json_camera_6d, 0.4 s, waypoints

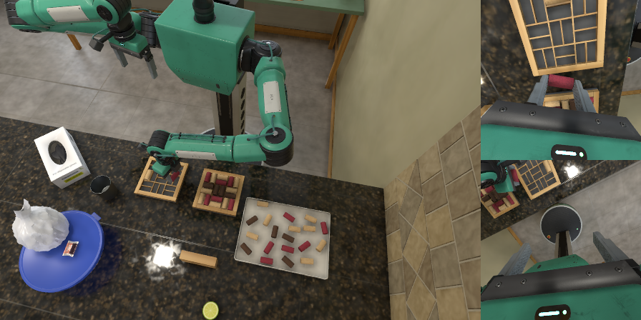R -329 -298 876, 0 50 87, -89 -40 22, 110. L -259 55 1049, -1 51 86, 52 -73 44, 44. Base. Camera 1049, 0 -50 -87
{"right": {"position": [-0.329, -0.298, 0.876], "rotation": [-0.453, 0.773, -0.444, -0.891, -0.396, 0.221], "gripper": 0.110}, "left": {"position": [-0.259, 0.055, 1.049], "rotation": [-0.857, -0.448, 0.256, 0.516, -0.733, 0.443], "gripper": 0.044}, "base": [0.000, 0.000, 0.000]}

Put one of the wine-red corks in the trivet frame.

{"right": {"position": [-0.329, -0.297, 0.877], "rotation": [-0.449, 0.776, -0.442, -0.893, -0.393, 0.218], "gripper": 0.110}, "left": {"position": [-0.348, 0.037, 1.079], "rotation": [-0.972, -0.210, 0.108, 0.236, -0.833, 0.500], "gripper": 0.039}, "base": [0.000, 0.000, 0.000]}
